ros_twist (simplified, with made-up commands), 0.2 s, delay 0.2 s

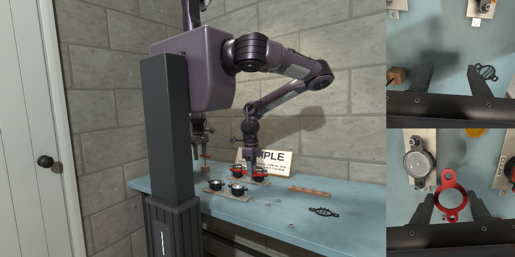R 303 -89 108, 0 0 -100, 99 15 0, 55. L 298 211 147, 0 -1 -100, -100 -1 0, 55. Base. Camera -600 -560 439, 74 67 -11, 66 -75 -7

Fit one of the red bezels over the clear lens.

right_twist: {linear: {x: -0.101, y: 0.063, z: -0.002}, angular: {x: 0.00, y: 0.01, z: -0.21}}
right_gripper: {position: 0.050}
left_twist: {linear: {x: 0.000, y: 0.002, z: 0.000}, angular: {x: 0.00, y: 0.00, z: 0.00}}
left_gripper: {position: 0.055}
cmd_vel: {linear: {x: 0.000, y: 0.000}, angular: {z: 0.00}}
